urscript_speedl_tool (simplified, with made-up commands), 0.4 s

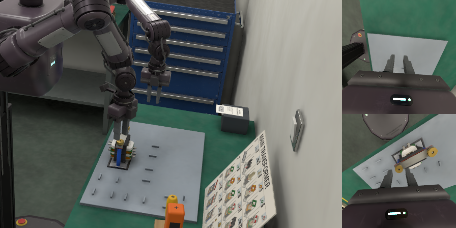R -74 834 1432, 0 100 0, 51 0 86, 36. L 27 828 1717, 0 100 0, 99 0 -11, 24. Base. Camera 975, 5 46 89, 99 -12 0

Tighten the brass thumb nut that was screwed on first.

right: speedl(in_tool([-0.001, -0.001, 0.025, 0.01, 0.00, -0.61]), a=5)
right: rq_move(172)
left: speedl(in_tool([0.000, 0.000, 0.000, 0.00, 0.00, 0.00]), a=5)
left: rq_move(199)
set_base([0.000, 0.000, 0.000])
